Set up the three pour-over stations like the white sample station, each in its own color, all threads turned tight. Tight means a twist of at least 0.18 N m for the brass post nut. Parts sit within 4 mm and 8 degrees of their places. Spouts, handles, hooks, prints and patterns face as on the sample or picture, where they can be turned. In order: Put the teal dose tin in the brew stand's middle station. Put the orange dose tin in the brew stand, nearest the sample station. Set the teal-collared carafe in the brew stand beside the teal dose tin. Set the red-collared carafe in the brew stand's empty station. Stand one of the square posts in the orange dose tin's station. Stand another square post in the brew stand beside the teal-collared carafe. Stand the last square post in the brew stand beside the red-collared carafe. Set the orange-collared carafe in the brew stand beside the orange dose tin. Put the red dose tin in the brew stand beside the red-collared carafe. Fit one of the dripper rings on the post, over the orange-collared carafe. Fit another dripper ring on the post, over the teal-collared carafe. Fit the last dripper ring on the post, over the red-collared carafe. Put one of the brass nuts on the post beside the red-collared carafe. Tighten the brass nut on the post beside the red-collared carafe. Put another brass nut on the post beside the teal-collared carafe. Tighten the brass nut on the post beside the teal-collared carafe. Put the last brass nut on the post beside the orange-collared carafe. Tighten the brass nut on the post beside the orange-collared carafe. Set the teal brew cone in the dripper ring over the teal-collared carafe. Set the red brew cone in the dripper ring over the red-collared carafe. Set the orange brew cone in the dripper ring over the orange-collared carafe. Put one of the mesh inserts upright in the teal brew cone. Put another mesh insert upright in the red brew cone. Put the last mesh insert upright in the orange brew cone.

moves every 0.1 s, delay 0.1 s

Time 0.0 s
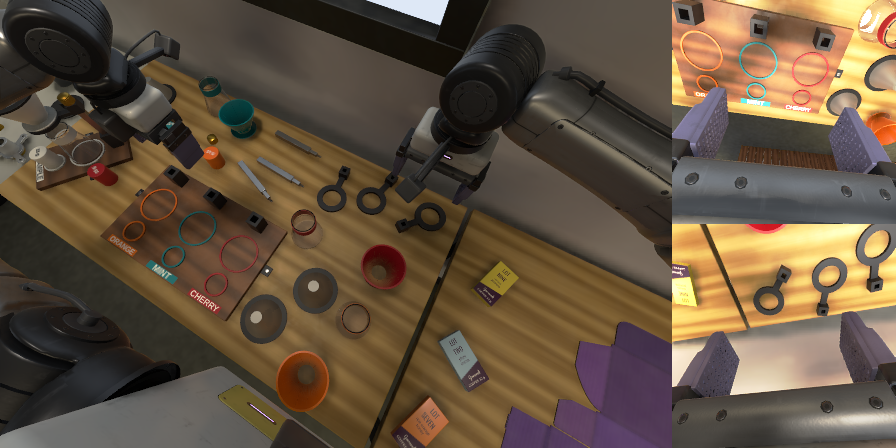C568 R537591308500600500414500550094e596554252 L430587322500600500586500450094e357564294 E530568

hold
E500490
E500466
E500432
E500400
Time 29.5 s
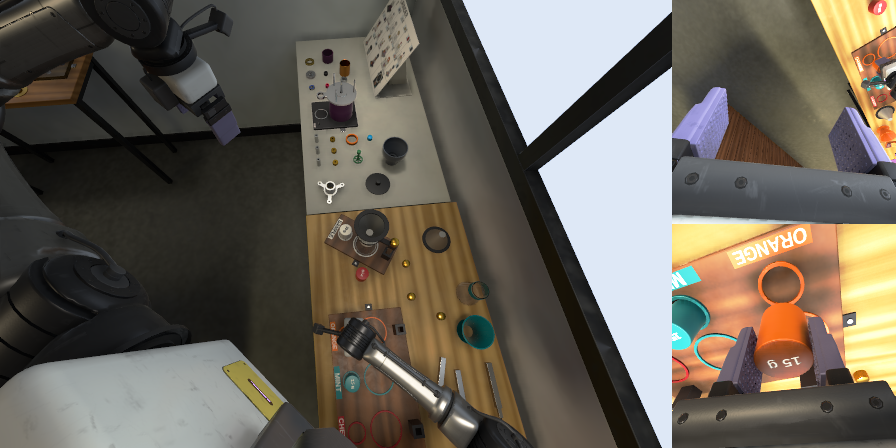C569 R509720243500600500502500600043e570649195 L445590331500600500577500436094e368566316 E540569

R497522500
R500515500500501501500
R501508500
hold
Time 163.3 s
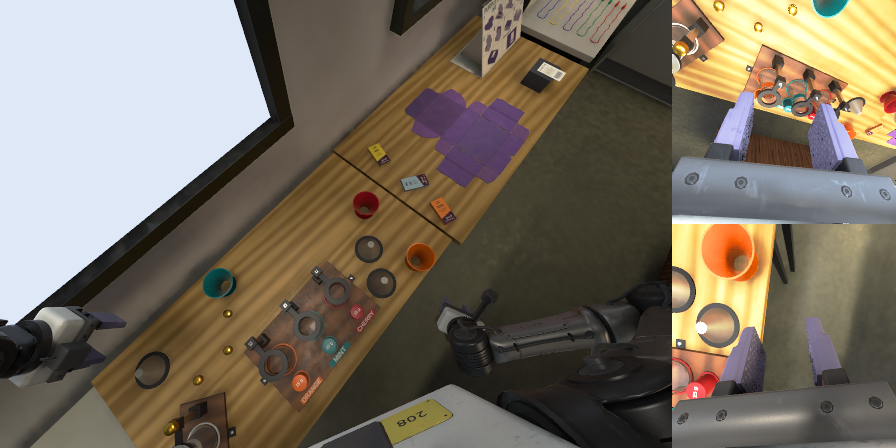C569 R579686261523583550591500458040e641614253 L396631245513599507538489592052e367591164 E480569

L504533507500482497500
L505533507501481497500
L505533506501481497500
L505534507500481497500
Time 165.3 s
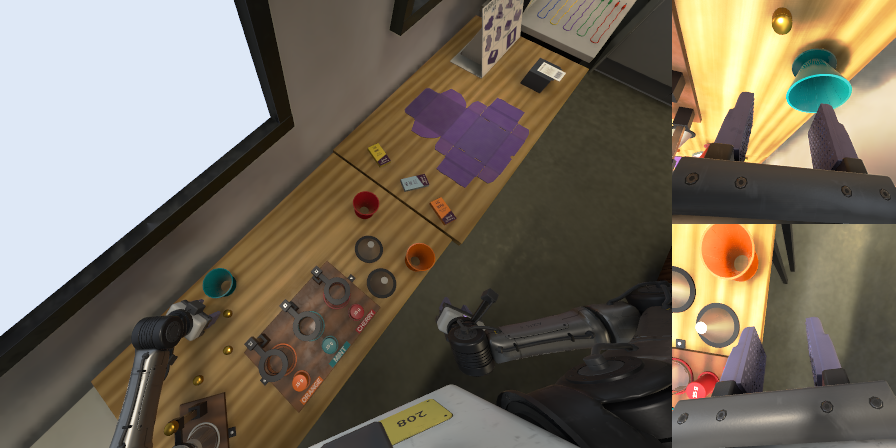C569 R579686261523583550591500458040e641614253 L405705260511595530413495549052e408645166 E480569

L501543503500482497500
L500544501500484498500
L500534500500488498500e515509510
L500521500501492499500
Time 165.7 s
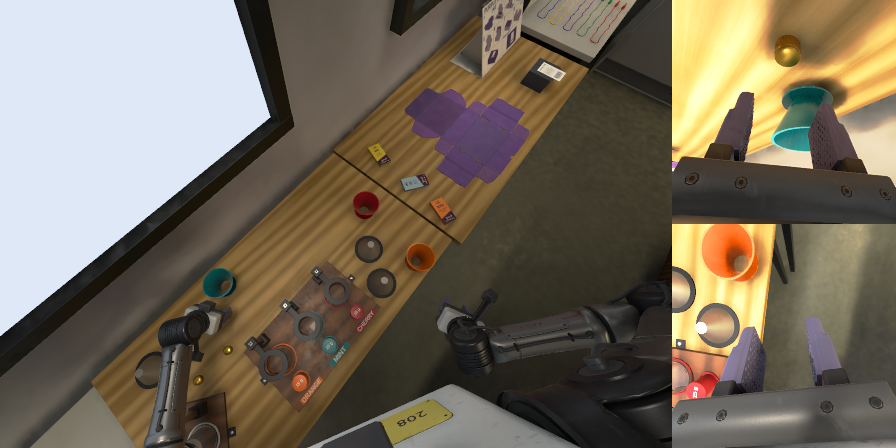C569 R579686261523583550591500458040e641614253 L405723261507594533403499525052e420653171 E480569

L498509500
L500503499
hold
hold
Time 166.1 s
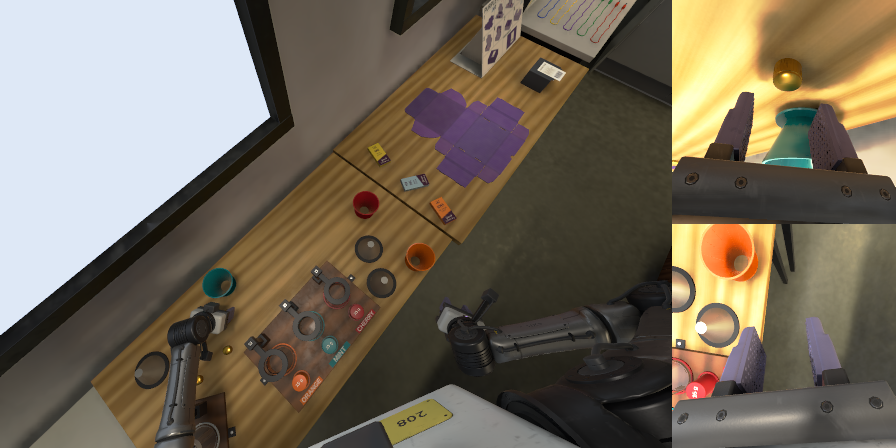C569 R579686261523583550591500458040e641614253 L405729261506594534402500518052e422654173 E480569

L500500500
L500501500499500500488
L500507500
L500513501
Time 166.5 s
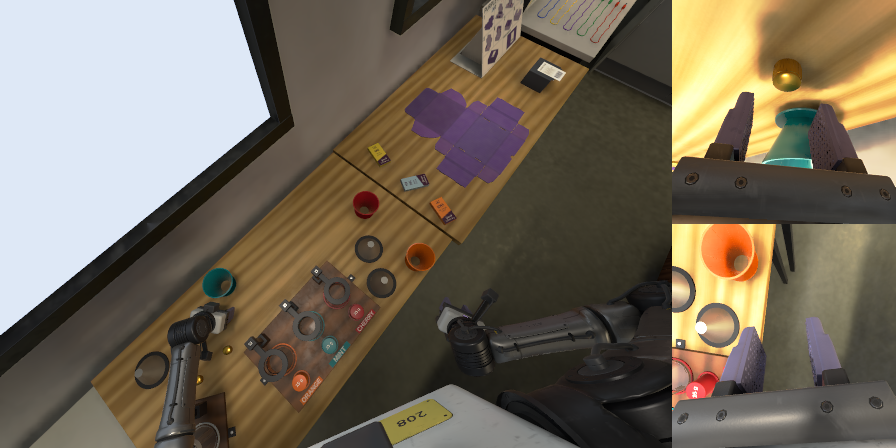C569 R579686261523583550591500458040e641614253 L405730261506594533402500518052e423654174 E480569

L501518500
L501519500
L500516500
L500511500
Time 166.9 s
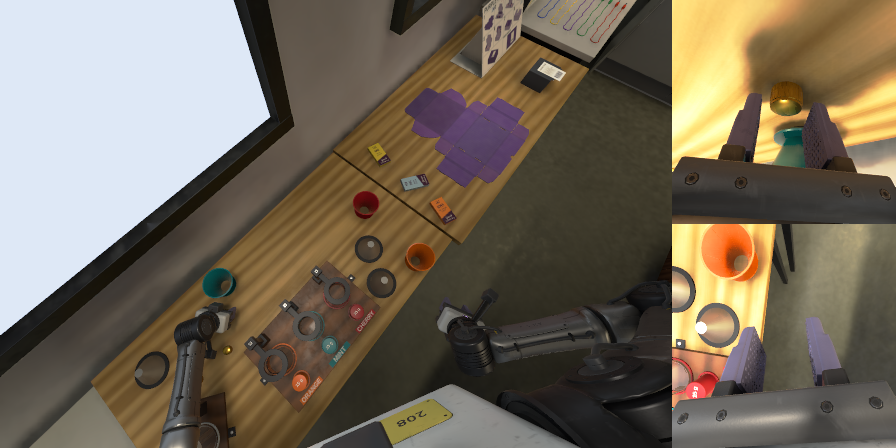C569 R579686261523583550591500458040e641614253 L406737262506594533402500518040e424655177 E480569

L500506499
hold
hold
L500500500500500500460
L500500500
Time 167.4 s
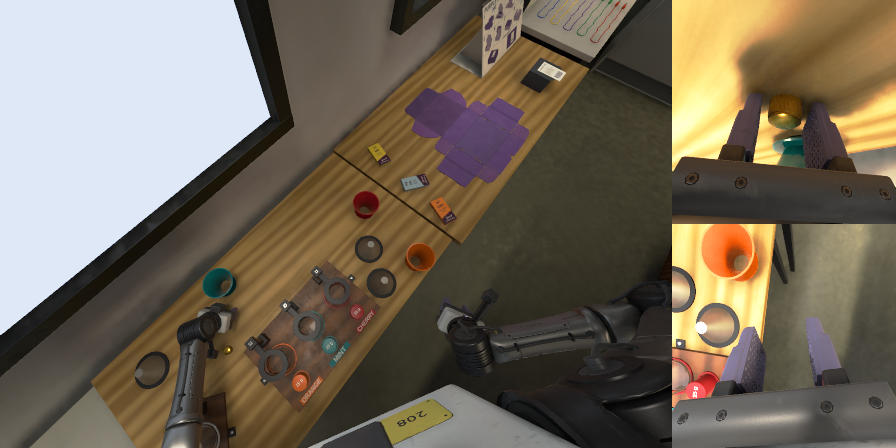C569 R579686261523583550591500458040e641614253 L406739261506594533402500518040e424655178 E480569

hold
hold
hold
hold
hold
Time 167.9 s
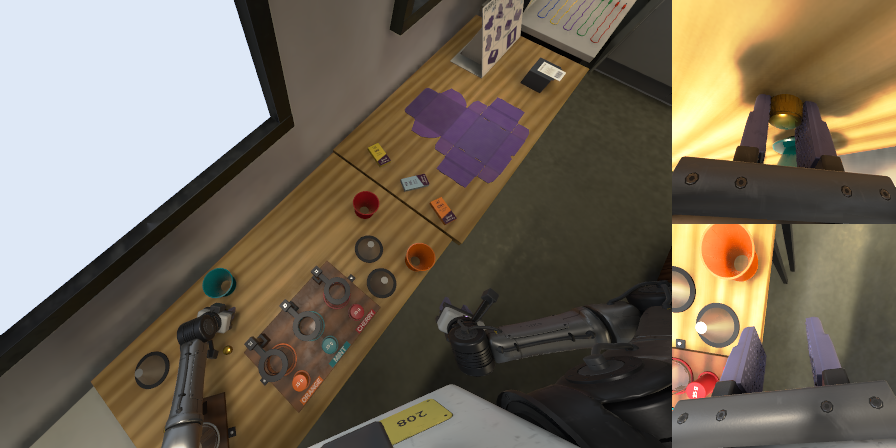C569 R579686261523583550591500458040e641614253 L406739261506594533402500518026e424655178 E480569

hold
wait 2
L500489500
L501478501500501500500
L506467502500503500500e492495486
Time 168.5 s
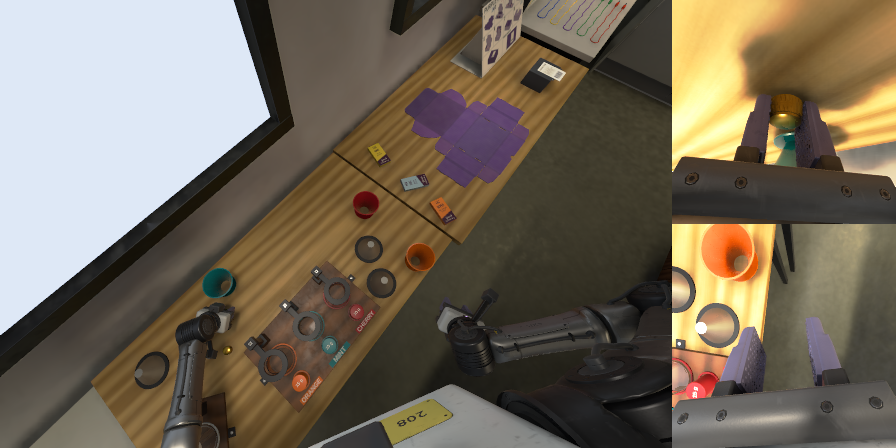C569 R579686261523583550591500458040e641614253 L406735262506594533402500518026e424655177 E480569

L514461505500505500500
L529464510500507499500
L542472515500508499500e517506502
L548476518500509500500e527510507
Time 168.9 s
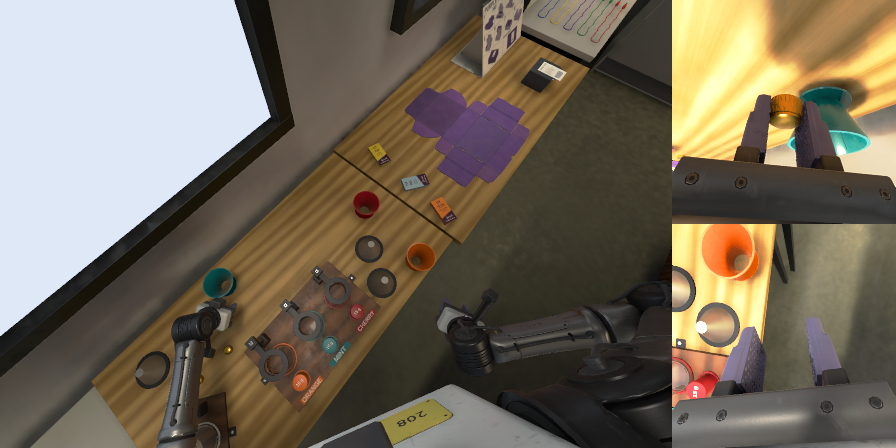C569 R579686261523583550591500458040e641614253 L415721264509594533403500526026e423654172 E480569

L549477519500509500500e525509510
L548477518500508500500e521507512
L547476518500508500500e530507514
L548476518500509499500e532507516
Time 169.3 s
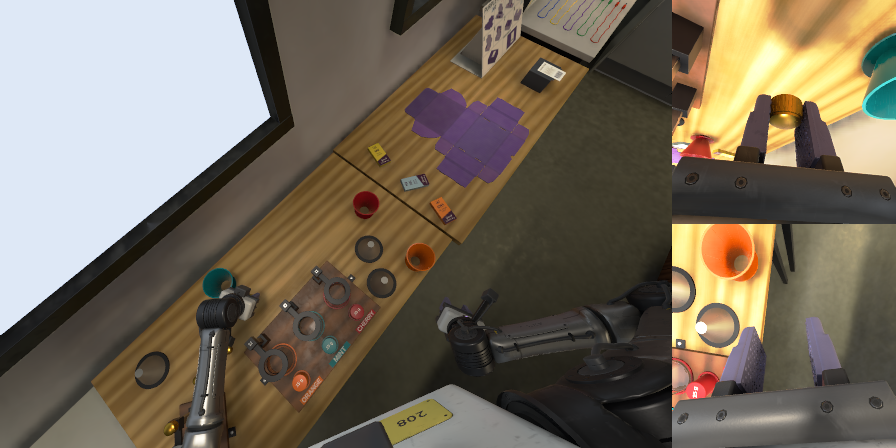C569 R579686261523583550591500458040e641614253 L438709273513594531408500540026e437658178 E480569

L549477518500509499500e525505517
L548477518500508500500e519504519
L548476517500508500500e518503520
L548477517500509500500e518502522
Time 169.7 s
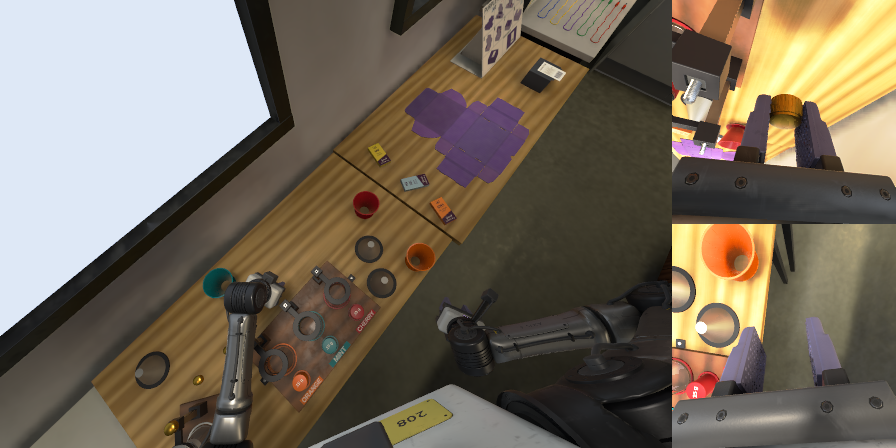C569 R579686261523583550591500458040e641614253 L456700280517594529413500549026e445660183 E480569

L548477518500509500500e519501524
L548476518500509500500e520500526
L546478517500508499500e520498525
L534490513500506499500
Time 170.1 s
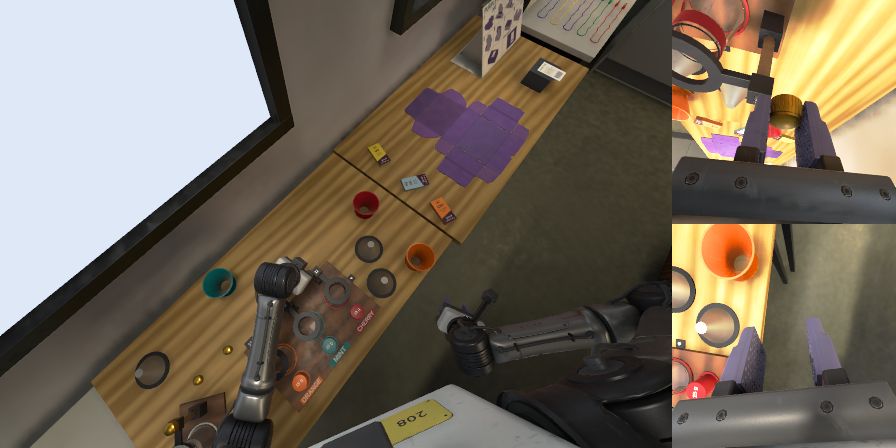C569 R579686261523583550591500458040e641614253 L479689288521594527421500562026e455660197 E480569

L521503508500504500500
L509506503
hold
hold
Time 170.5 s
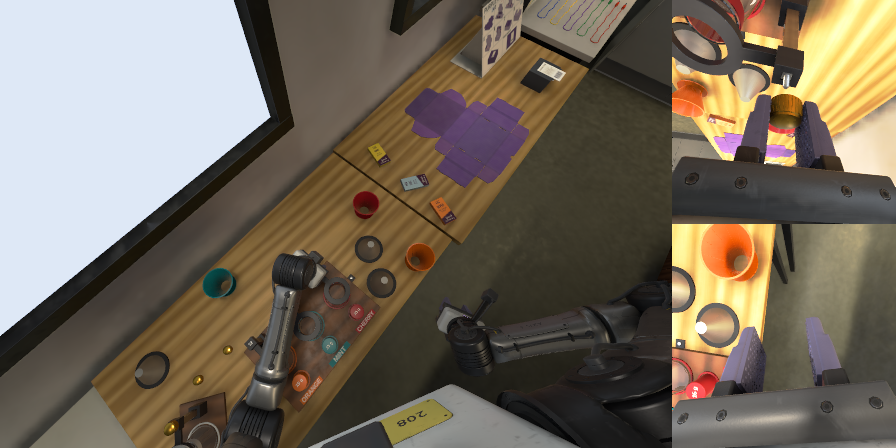C569 R579686261523583550591500458040e641614253 L485690290522594526423500564026e458660199 E480569

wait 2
L501501499
L501503499
L501506500
L500507500
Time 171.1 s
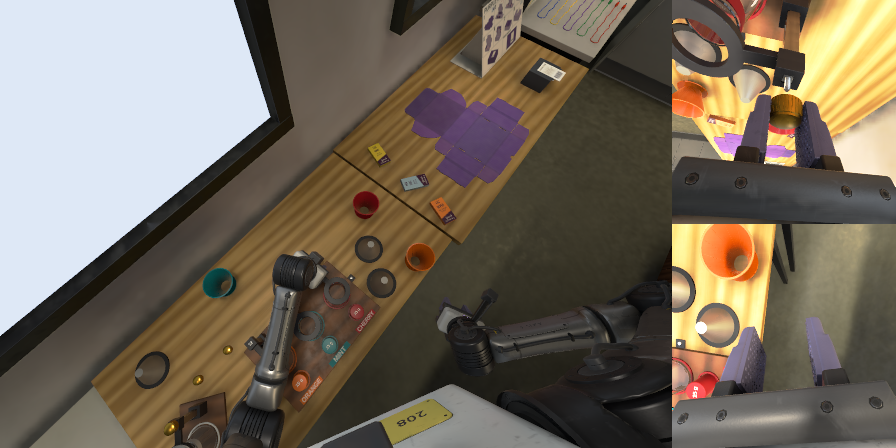C569 R579686261523583550591500458040e641614253 L485691290522594526423500564026e458660199 E480569

L500507500
L500508500
L500508500
L500508500
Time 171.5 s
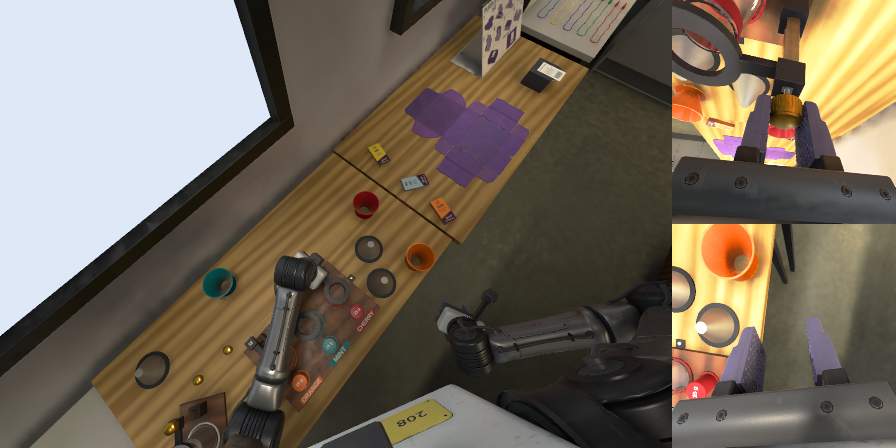C569 R579686261523583550591500458040e641614253 L485695290522594526423500564026e459660198 E480569

L500507500
L500505500
L500502500
hold
hold
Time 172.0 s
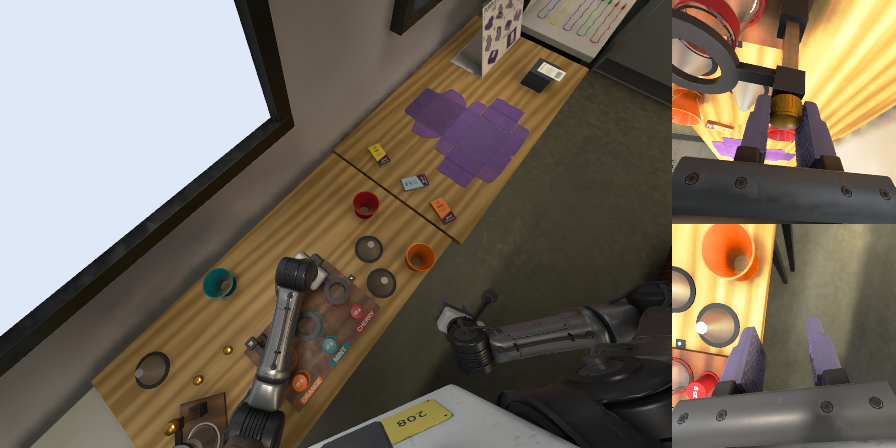C569 R579686261523583550591500458040e641614253 L485697290522594526423500564026e459660198 E480569

L500502500500500500510
hold
hold
hold
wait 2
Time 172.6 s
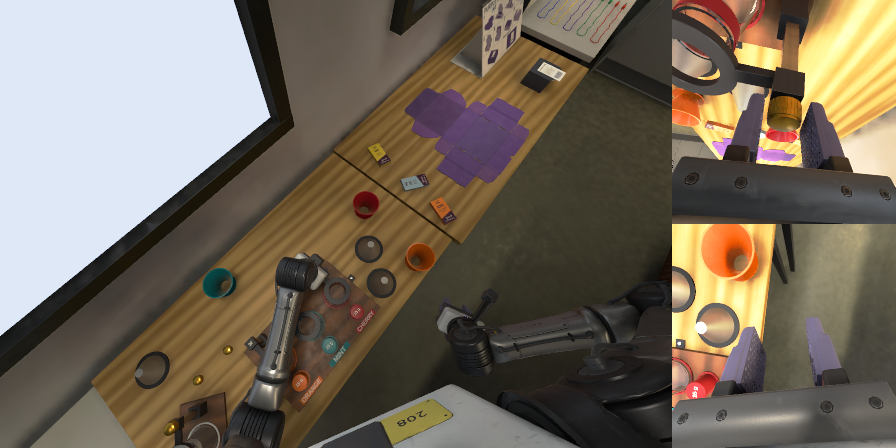C569 R579686261523583550591500458040e641614253 L485697290522594526423500564036e459660198 E480569

L500500499498500502500
L499500498493500505500
L499500499489500508500e501498518
L498501499487500511500
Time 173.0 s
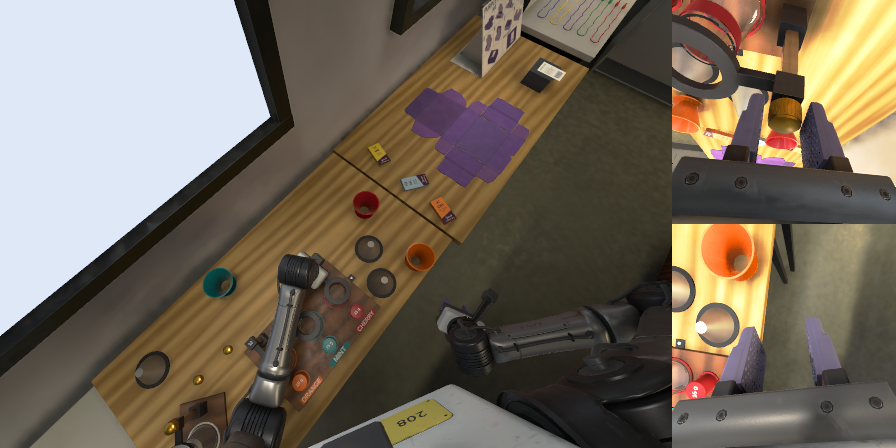C569 R579686261523583550591500458040e641614253 L485698290515597517423501564036e459659202 E480569

L498501498487500511500
L499501497488500510500
L498500498492500507500
L499500499496500504500
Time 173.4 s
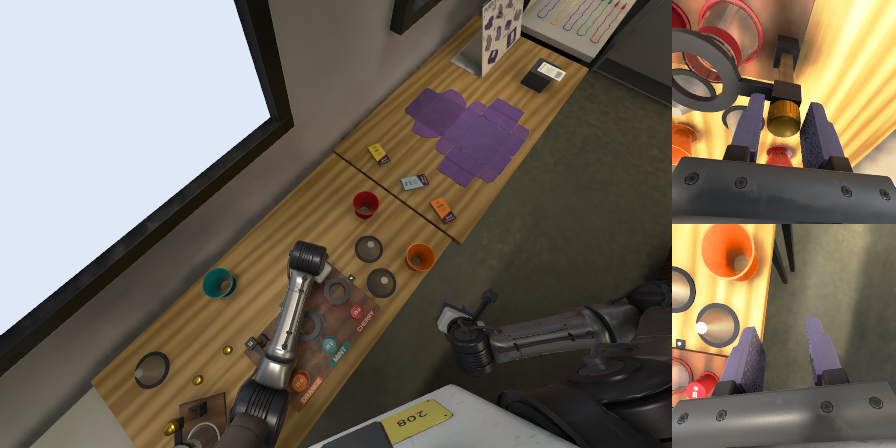C569 R579686262523583550591500458040e641614253 L484698289501600501423500564036e461658210 E480569

hold
L500500500500500500500
L500500500500500499464
hold
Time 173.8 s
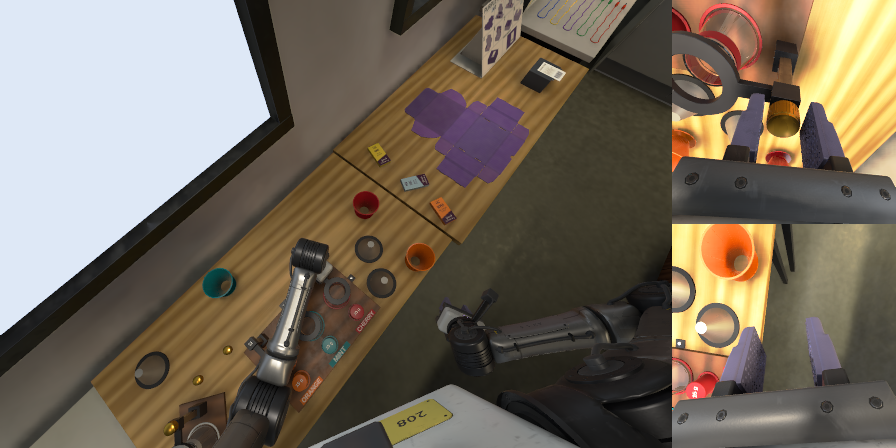C569 R579686261523583550591500458040e641614253 L484698289500600500423500564036e461657210 E480569

L500500500500500500500
hold
hold
hold
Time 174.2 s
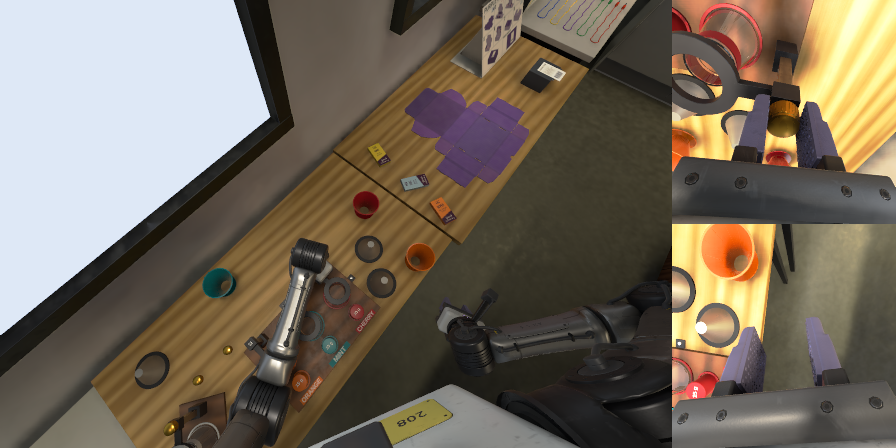C569 R579686261523583550591500458040e641614253 L484698289500600500423500564026e461657210 E480569

hold
hold
L500500500500512500500
L500500500500534500500e476499508
L500500500500550500500
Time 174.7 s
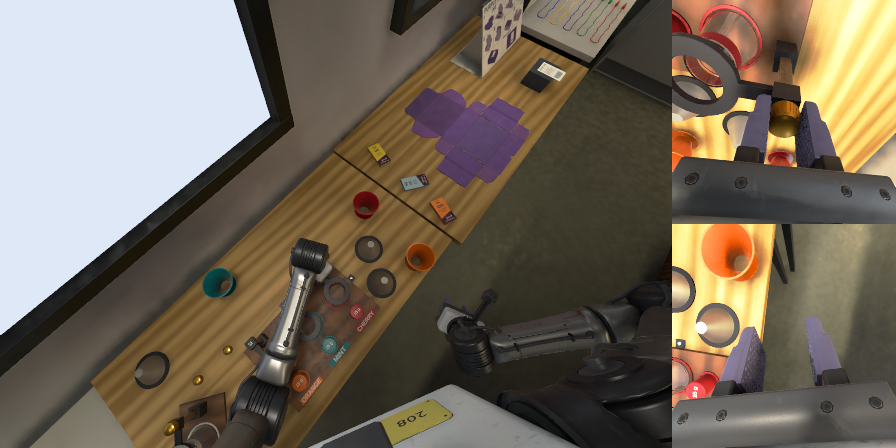C569 R579686261523583550591500458040e641614253 L484698289500600500433500574026e457657212 E480569

L500500500500555500500
L500500500500555500500e466493515
L500500500500555500500
L500500500500555499500
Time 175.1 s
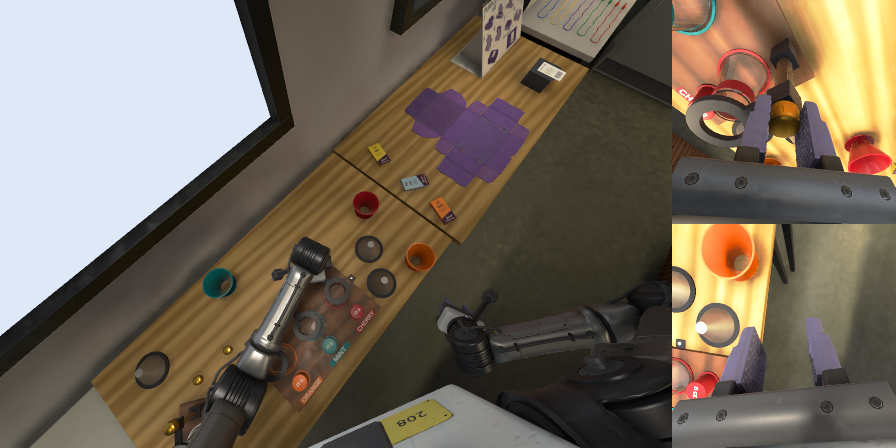C569 R579686261523583550591500458040e641614253 L484698289500600500507500600026e443655218 E480569

L500501500500555500500
L500501500500555500500e473487520
L500501501500555500500
L500501500500556499500
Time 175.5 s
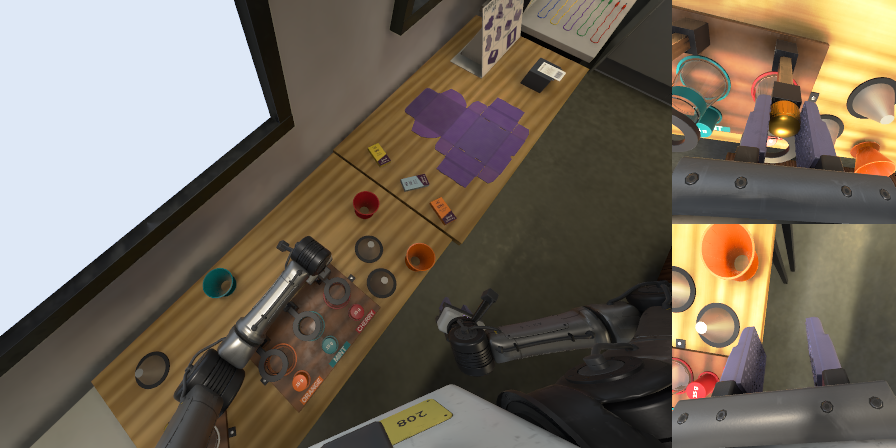C569 R579686261523583550591500458040e641614253 L484698289499600500571500570026e434651224 E480569

L500501500500555499500
L500501500500555500500
L501501500500555500500
L500501500500555500500e485481520
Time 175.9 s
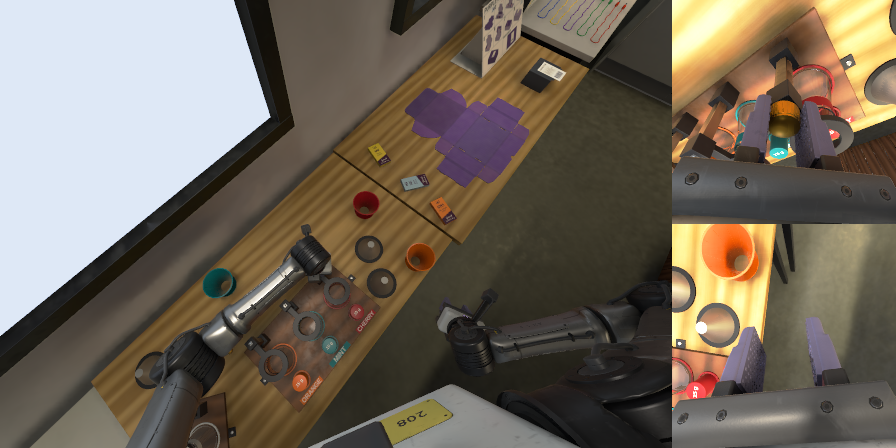C569 R579686261523583550591500458040e641614253 L484698289499600500599501485026e424643234 E480569

L500501500500555499500
L500501500500555499500
L501501499500555500500
L501501499500556500500
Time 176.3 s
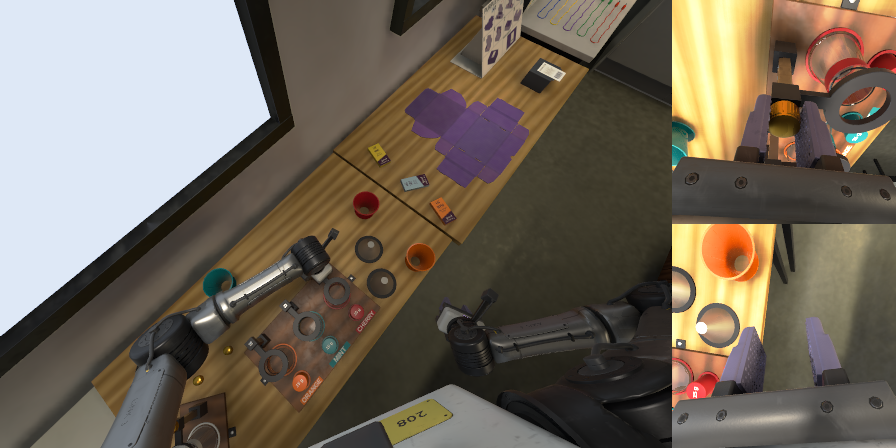C569 R579686261523583550591500458040e641614253 L484698289500600500556500417026e419635242 E480569

L500501500500556500500
L500501500500555500500
L501501500500555500500
L501501499500555500500e497480518
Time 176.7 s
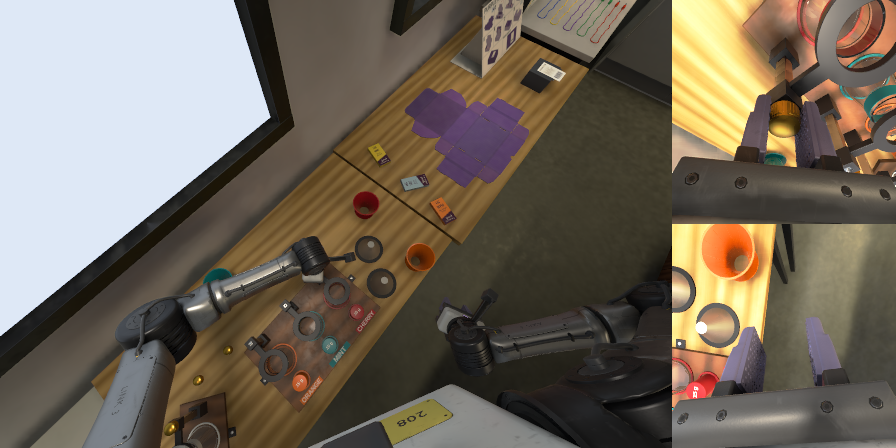C569 R579686261523583550591500458040e641614253 L484698289500600500477500403026e417627249 E480569

L501501499500555500500
L500501500500555500500
L500501500500556500500
L501501500500556500500
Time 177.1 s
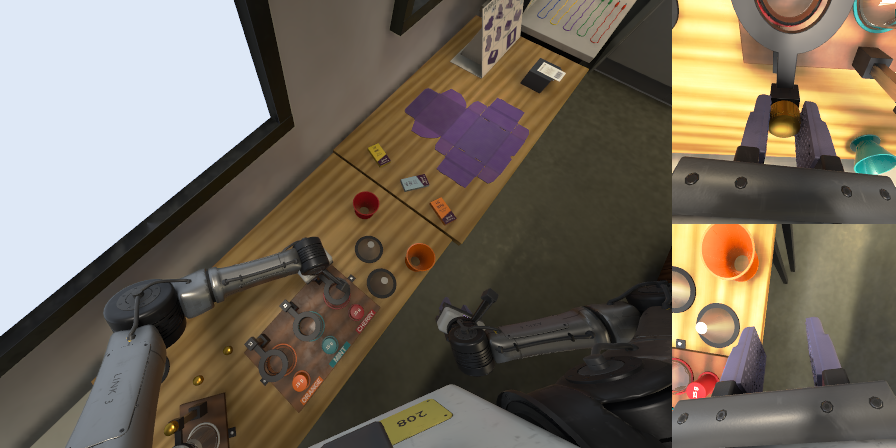C569 R579686261523583550591500458040e641614253 L484698289500600500413500451026e417619256 E480569

L501501499500555500500
L501501499500555500500
L501501499500555500500
L501501500500555500500
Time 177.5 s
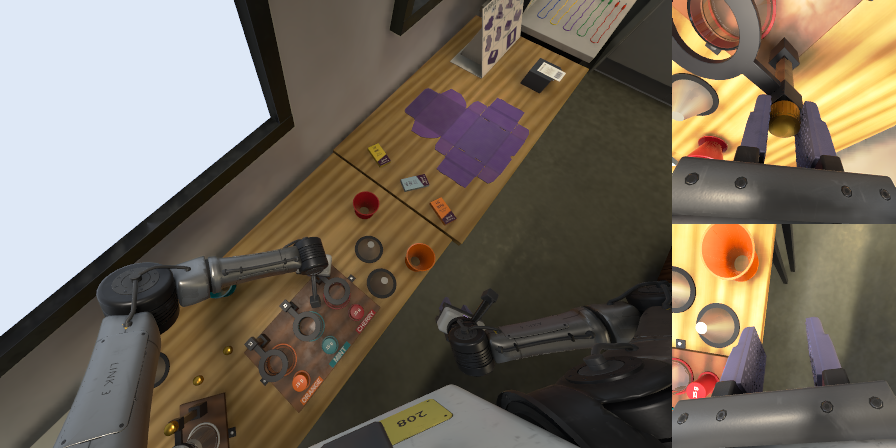C569 R579686262523583550591500458040e641614253 L484698289500600500402500520026e418614260 E480569

L501501500500556500500
L501501499500543500500
L501501499500521500500
hold
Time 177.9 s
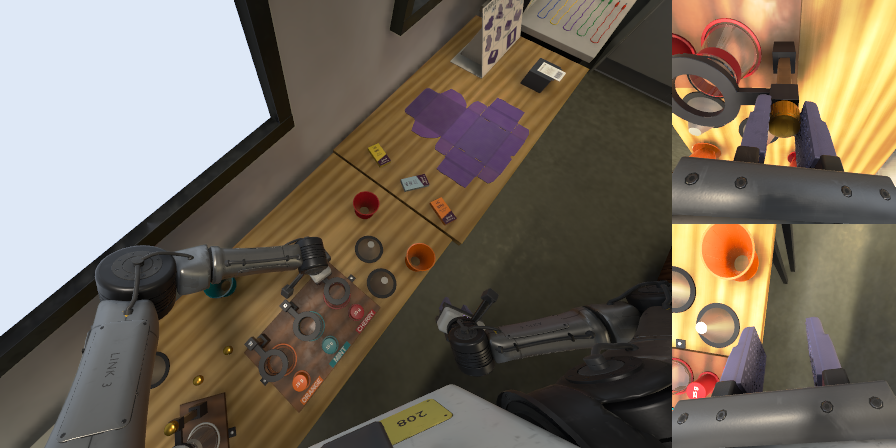C569 R579686262523583550591500458040e641614253 L484698289500600500443500582026e420607265 E480569

hold
L500501500500500500510
hold
hold
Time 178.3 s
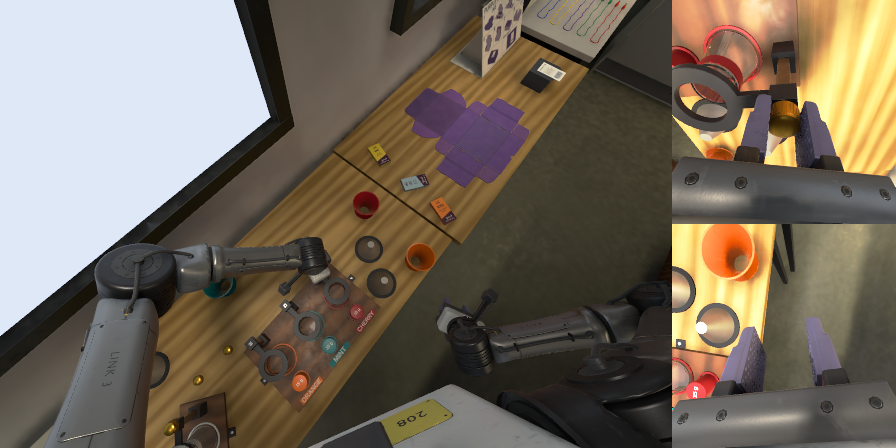C569 R579686261523583550591500458040e641614253 L484698289500600500447500585026e420607266 E480569

hold
hold
hold
L501499500500496500500
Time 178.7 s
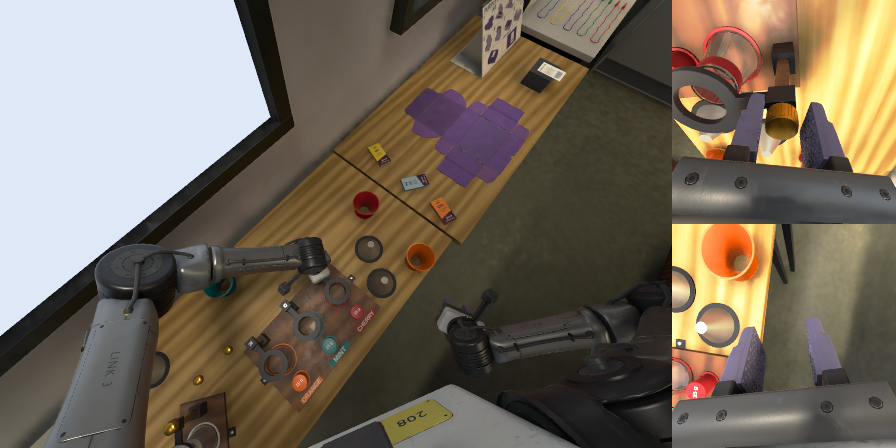C569 R579686261523583550591500458040e641614253 L484699289500600500447500585036e420607266 E480569

L501499500500478500500
L501500500500458500500e496511492
L500501500500448500500
L500500500500446500500
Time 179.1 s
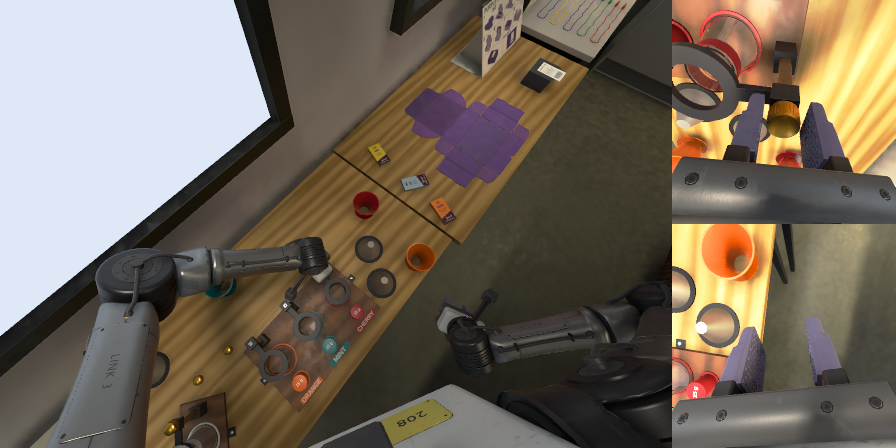C569 R579686261523583550591500458040e641614253 L484698289500600500423500564036e419609264 E480569

L500500500500446500500
L500500500500446500500
L500500500500446500500
L500500500500447500500
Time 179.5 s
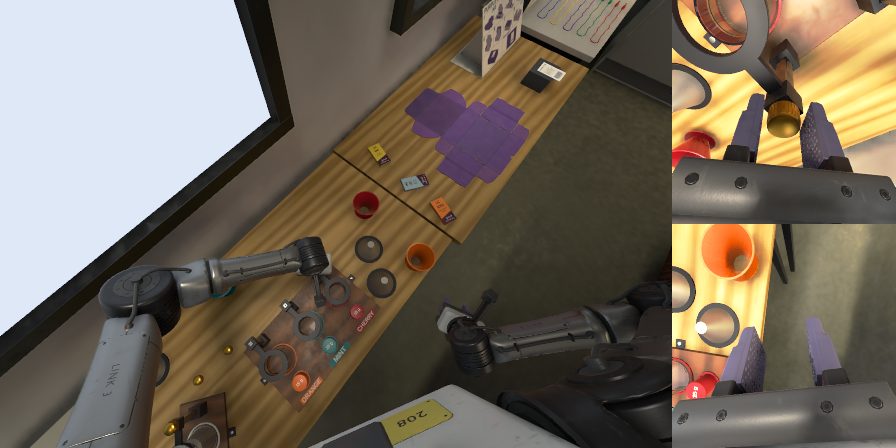C569 R579686261523583550591500458040e641614253 L484698289500600500402500479036e417619257 E480569

L500501500500447500500
L500501500501446500500e500515487
L500500500501446500500
L500500500500447500500
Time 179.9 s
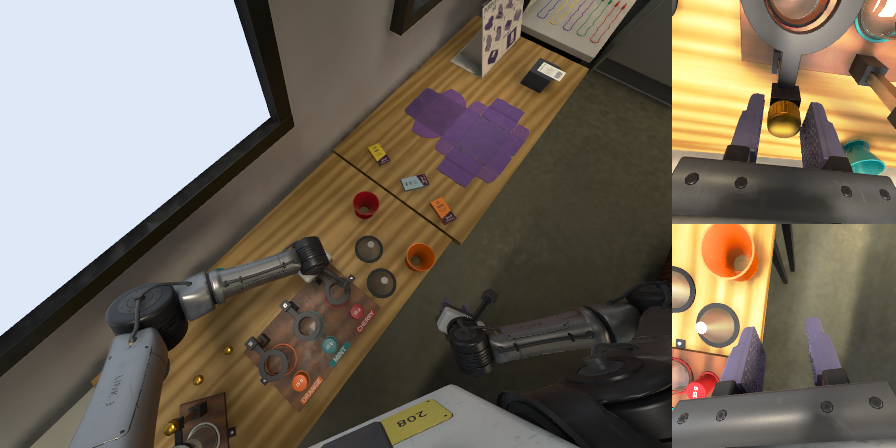C569 R579686261523583550591500458040e641614253 L484698289500600500447501415036e417626250 E480569

L500500500500447500500
L500500500500446500500
L500500500500446500500
L500501500500446500500
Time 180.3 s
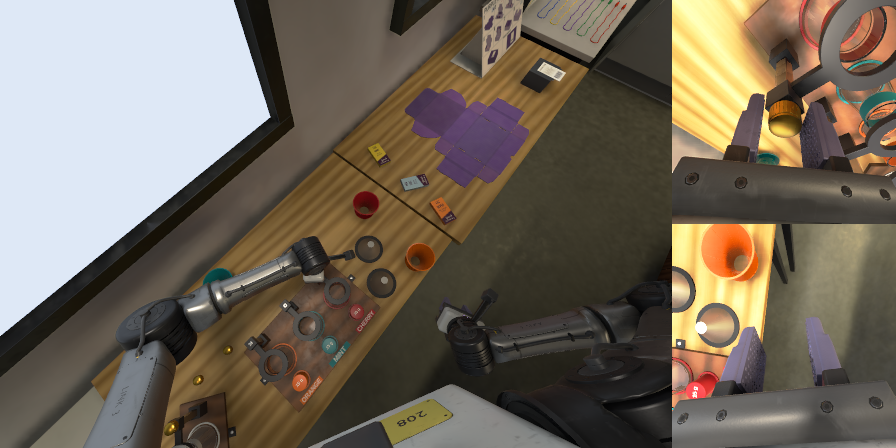C569 R579686261523583550591500458040e641614253 L484698289500600500524500403036e419634243 E480569

L500500500500447500500
L500500500500447500500e509516485
L500500500500446500500
L501500500500446500500
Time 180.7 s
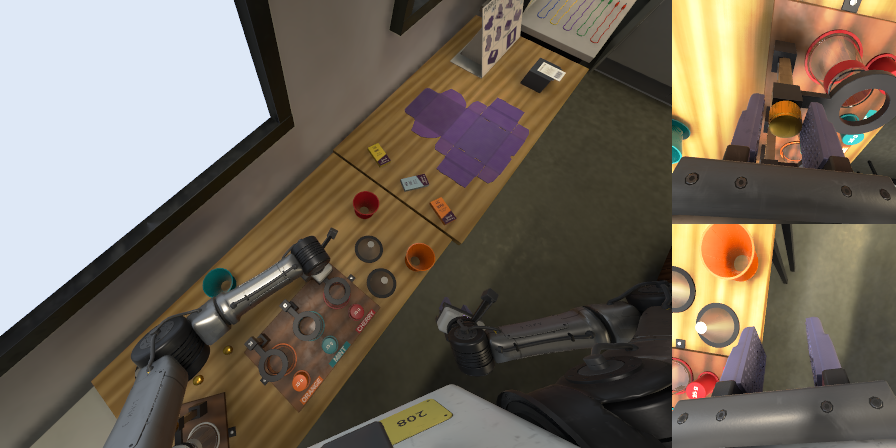C569 R579686261523583550591500458040e641614253 L484698289500600500586500449036e423641236 E480569

L501500499500447500500
L500501499500451500500
L499501500500468500500e508507491
hold
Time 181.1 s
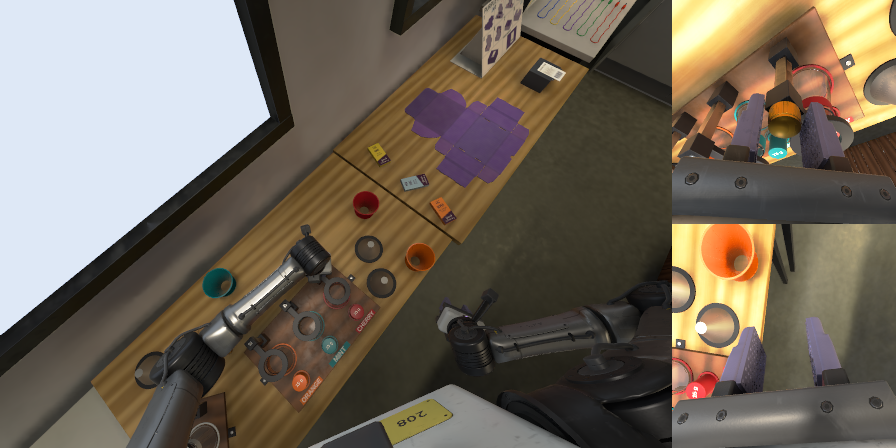C569 R579686261523583550591500458040e641614253 L484698288500600500599500515036e427646230 E480569

L500499501
L501500500500500500464
hold
L500500500
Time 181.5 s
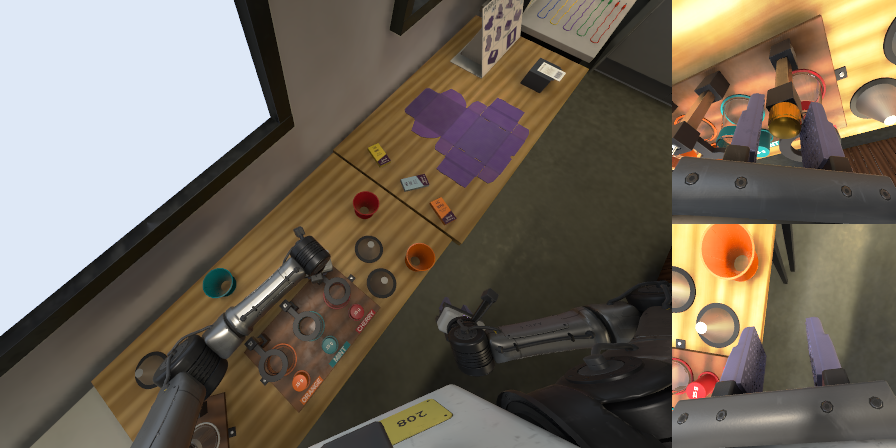C569 R579686261523583550591500458040e641614253 L484699289500600500597500525036e428647229 E480569

hold
hold
hold
hold
